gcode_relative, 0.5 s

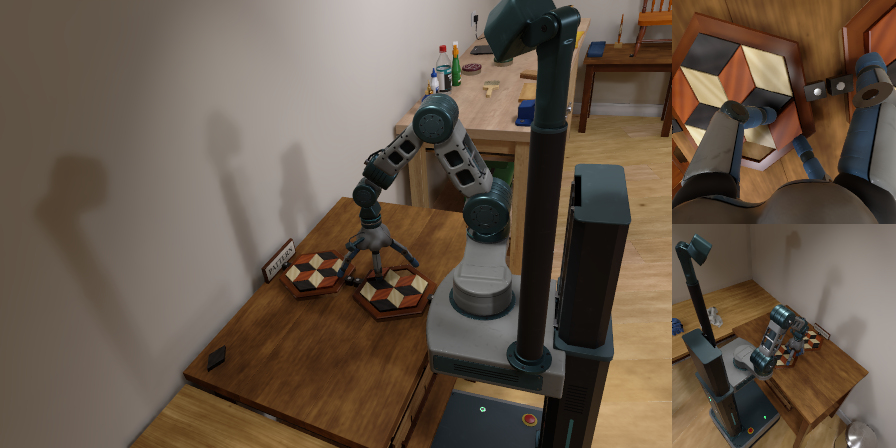R 379 -127 41, -4 10 -99, 40 -91 -11, 39, tips 0 -27 158, 113 0 146, 0 31 158, -113 0 146. Base. Camera -67 921 968, 39 -74 -54, -91 -37 -16

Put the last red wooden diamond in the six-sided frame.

G91 G1 X-1.8 Y3.1 Z3.5 A0.0 B0.0 C0.0 S57.6
M100 (thumb) 0.0 -15.2 0.3
M100 (index) 4.9 0.0 -2.9
M100 (middle) 0.0 13.1 1.2
M100 (ring) -4.9 0.0 -3.9
